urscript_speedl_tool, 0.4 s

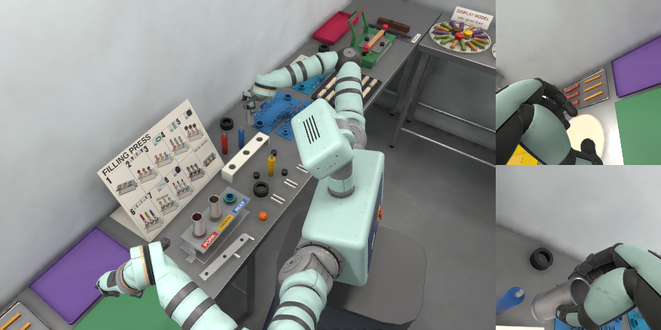R 5 993 1166, -1 100 0, -41 0 91, 27, tips 13 20 104, 20 59 105, 5 59 105. L -275 846 377, 0 100 0, 99 0 -10, 21, tips 14 -16 90, 14 -62 92, 5 -37 63. Base. Camera 1181, 0 75 67, 100 0 0

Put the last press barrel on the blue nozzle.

speedl(in_tool([0.135, -0.192, -0.017, 0.00, 0.00, 0.00]), a=5) # right
rq_move(216) # right
set_thumb([0.000, 0.000, 0.000]) # right
set_index([0.000, 0.000, 0.000]) # right
set_middle([0.000, 0.000, 0.000]) # right
speedl(in_tool([0.000, -0.001, 0.001, 0.00, 0.00, 0.00]), a=5) # left
rq_move(190) # left
set_thumb([0.000, 0.000, 0.000]) # left
set_index([0.000, 0.000, 0.000]) # left
set_middle([0.000, 0.000, 0.000]) # left
set_base([0.000, 0.000, 0.000])
